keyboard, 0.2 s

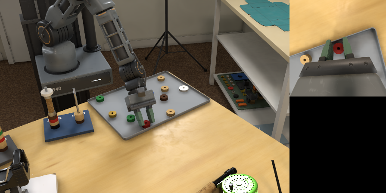R -24 701 912, 26 76 -60, -92 0 -40, 29. Base. Camera 729, -2 55 84, 100 4 0

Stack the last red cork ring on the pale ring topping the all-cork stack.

> a3 r16 w1 e1 x6
